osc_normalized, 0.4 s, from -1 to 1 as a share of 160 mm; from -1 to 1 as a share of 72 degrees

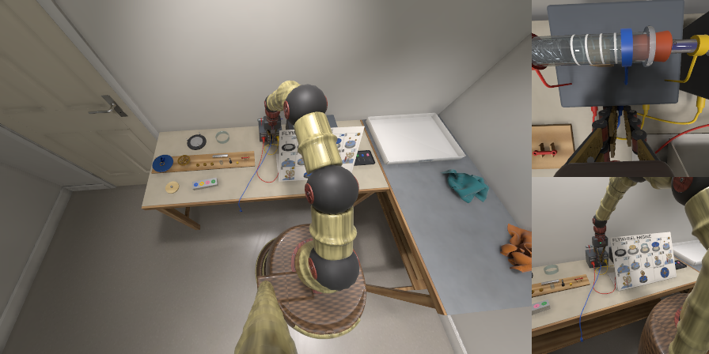R 740 95 54, 1 0 -100, 0 -100 0, 10. Base. Camera 47 188 928, 45 -4 -89, -8 -100 0

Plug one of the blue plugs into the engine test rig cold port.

[0.016, 0.002, 0.000, 0.001, -0.002, 0.002, 0.60, 0.000, 0.000, 0.000]
